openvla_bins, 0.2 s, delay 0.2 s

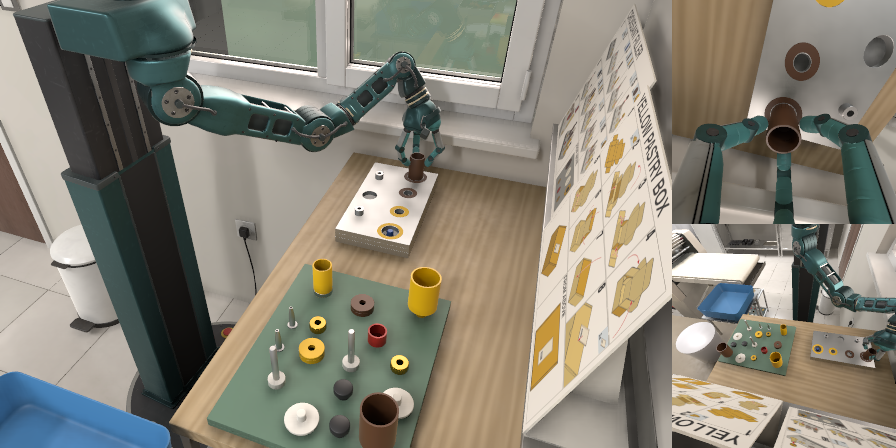R 214 -174 1379, 0 79 61, -85 -33 42, 44, tips 0 -31 152, 26 15 152, -26 15 152. Base. Camera 810, -1 -79 -61

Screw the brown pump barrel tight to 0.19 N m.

128 128 128 128 84 92 78 128 128 128 128 128 128 128 128 128 128 128 128
